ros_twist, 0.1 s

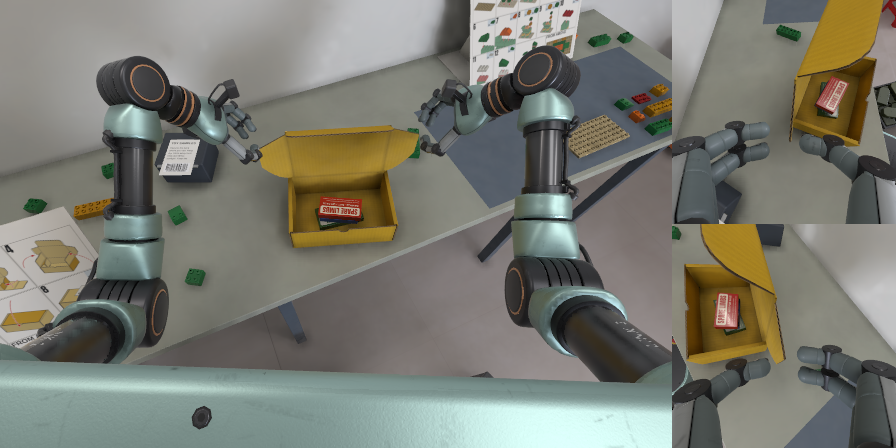R 633 -159 209, 28 58 -76, 96 -11 27, 26, tips 0 -22 129, 12 21 130, -12 21 131. L 589 181 215, 34 -49 -80, -89 -44 -11, 28, tips 0 24 129, 12 -22 131, -12 -22 130. Base. Head 2 60. Camera 121 1 707, 50 2 -87, 3 -100 0

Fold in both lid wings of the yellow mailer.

right_twist: {linear: {x: -0.005, y: 0.075, z: -0.083}, angular: {x: 0.00, y: 0.00, z: 0.00}}
right_gripper: {position: 0.025}
right_thumb: {thumb_x: 0.000, thumb_y: 0.000, thumb_z: 0.000}
right_index: {index_x: 0.000, index_y: 0.000, index_z: 0.000}
right_middle: {middle_x: 0.000, middle_y: 0.000, middle_z: 0.000}
left_twist: {linear: {x: 0.007, y: -0.053, z: -0.096}, angular: {x: 0.00, y: -0.01, z: 0.07}}
left_gripper: {position: 0.028}
left_thumb: {thumb_x: 0.000, thumb_y: 0.000, thumb_z: 0.000}
left_index: {index_x: 0.000, index_y: 0.000, index_z: 0.000}
left_middle: {middle_x: 0.000, middle_y: 0.000, middle_z: 0.000}
cmd_vel: {linear: {x: 0.000, y: 0.000}, angular: {z: 0.00}}
head: {pan: 0.00, tilt: 0.00}
